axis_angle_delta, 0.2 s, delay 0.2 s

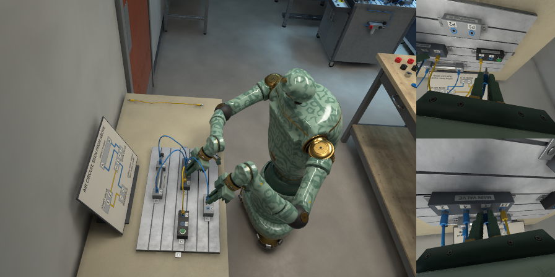R 663 53 79, 60 0 -80, -1 100 0, 12. L 636 288 195, 60 -9 -80, 33 93 15, 12. Base. Camera 937 916 1324, -26 -62 -74, -95 30 8

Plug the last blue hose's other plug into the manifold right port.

right position: 0.0 0.0 -1.8; rotation: 0.02 0.99 0.10 0.7; gripper: 0.0
left position: 0.1 0.0 -0.1; rotation: -0.34 0.94 0.02 0.1; gripper: 0.0
base: 0.0 0.0 0.0
